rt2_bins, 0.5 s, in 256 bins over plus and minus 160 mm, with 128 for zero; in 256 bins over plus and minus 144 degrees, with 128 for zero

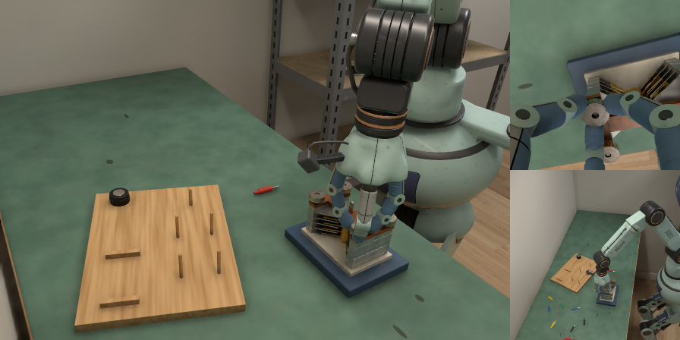R 422 180 100, 0 0 -100, -82 -57 0, 19, tips 0 -16 147, 15 9 147, -16 9 146. Base. Camera 890 457 497, -59 -62 -52, -74 67 3

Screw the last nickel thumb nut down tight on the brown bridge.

0 127 128 128 128 128 132 214 128 119 131 140 133 133 117 134 132 128 128 128
